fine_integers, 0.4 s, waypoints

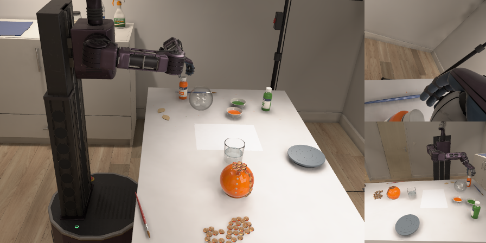R 435 230 895, 1 2 -100, 75 66 2, 39, tips 13 14 104, 18 65 106, 4 65 105, -10 65 103, -23 67 92. Camera 342 -1592 1658, 5 87 -50, 100 -3 4
43483,22968,89490,12853,28603,370,3887,1265,1362,10448,1774,6514,10557,365,6505,10522,-1013,6498,10265,-2302,6736,9157

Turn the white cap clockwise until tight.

43263,21911,88326,7447,29227,5479,3942,1282,1261,10487,1806,6469,10554,385,6434,10537,-1009,6503,10262,-2300,6753,9155
